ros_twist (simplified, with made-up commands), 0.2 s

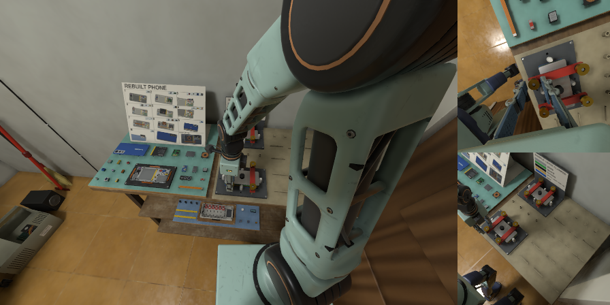R 332 127 70, 0 0 -100, 99 -16 0, 36. Base. Head 0 49. Camera -2 135 639, 66 0 -75, 0 -100 0

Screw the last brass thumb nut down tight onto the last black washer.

twist: {linear: {x: 0.000, y: 0.000, z: 0.015}, angular: {x: 0.00, y: 0.00, z: 0.00}}
gripper: {position: 0.036}
cmd_vel: {linear: {x: 0.000, y: 0.000}, angular: {z: 0.00}}
head: {pan: 0.00, tilt: 0.00}
